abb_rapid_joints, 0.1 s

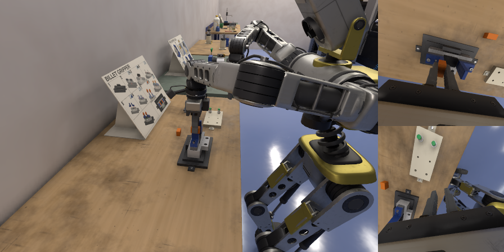R joints 137 65 -125 138 -70 83 133, 289 -230 153, 0 0 -100, -92 -40 0, 18. L joints 105 12 -104 84 -74 81 60, 454 3 119, 0 0 -100, -17 -99 0, 15. Torso joints 380. Base. Camera 466 697 507, 1 -88 -48, -100 -2 0
T_ROB_R: MoveAbsJ [137.3,64.5,-124.5,137.8,-70.4,82.9,132.7], vmax, fine, tool0;
T_ROB_R: g_MoveTo 18.5;
T_ROB_L: MoveAbsJ [105.5,11.7,-104.3,84.3,-73.5,80.9,59.9], vmax, fine, tool0;
T_ROB_L: g_MoveTo 15.4;
Set_torso [380.2];
Set_base [0.0,0.0,0.0];

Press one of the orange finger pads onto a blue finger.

T_ROB_R: MoveAbsJ [137.3,64.5,-124.6,137.9,-70.5,82.8,132.8], vmax, fine, tool0;
T_ROB_L: MoveAbsJ [105.7,11.6,-104.1,84.1,-73.3,81.2,59.8], vmax, fine, tool0;
T_ROB_L: g_MoveTo 26.4;
Set_base [0.2,0.0,0.0];
